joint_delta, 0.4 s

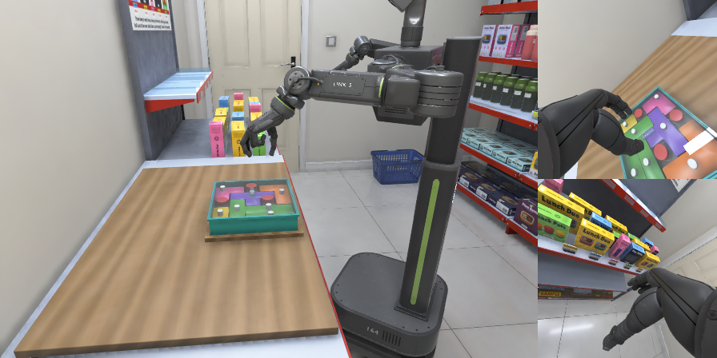R joints 121 92 -106 133 -106 74 -137, 417 -336 242, 0 0 -100, 100 0 0, 81, tips 13 -10 103, 18 89 104, 3 90 105, -11 90 102, -24 88 86. L joints 88 130 -86 125 71 -59 36, 277 566 199, 3 1 -100, -82 -58 -3, 45, tips 12 -11 105, 19 -68 105, 5 -68 105, -8 -34 55, -18 -33 48. Torso joints 696. Base. Camera -195 1268 490, 49 -77 -40, -85 -53 -2

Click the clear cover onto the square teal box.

R500500500500500500500500t500500500 L498511508521503491509499t500499500i500500500m500500500r500500500l500500500 B500500500
